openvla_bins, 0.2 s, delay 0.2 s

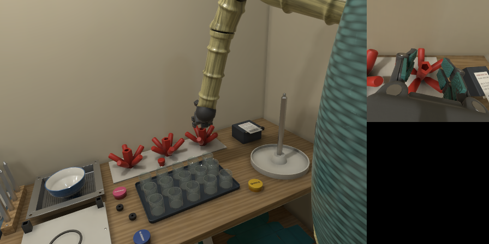R 93 -1 1222, 0 18 98, 99 -11 2, 60. Camera 673, -9 -90 -42

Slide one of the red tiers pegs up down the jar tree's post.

128 128 128 128 128 127 137
